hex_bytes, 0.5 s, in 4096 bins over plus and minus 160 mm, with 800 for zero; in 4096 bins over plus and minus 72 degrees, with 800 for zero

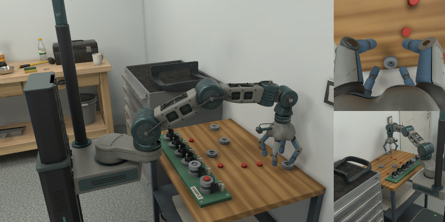R 435 648 1029, 2 100 1, 55 -2 84, 85, tips 0 -52 158, 52 0 157, 0 52 158, -52 0 157. Base. Camera 714, -1 39 92, 100 3 0

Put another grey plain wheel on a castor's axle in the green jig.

79D84C8788067F87FF78B800800800800800800800800800800800800800800800
